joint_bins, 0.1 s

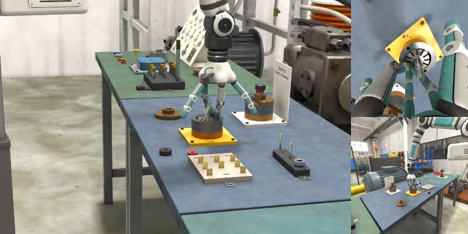R joints 4 60 101 0 18 -82, 552 -35 77, 0 0 -100, 21 98 0, 3, tips 0 -8 146, 102 -33 138, 7 8 147, -7 8 148, -101 -33 138. Torso joints 913. Base. Camera -222 -1446 542, 40 87 -29, 91 -41 2

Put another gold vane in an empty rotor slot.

128 128 128 128 128 128 7 128 127 128 128 128 128 128 129 128 127 129 128 128 128 128 128 128 128 128
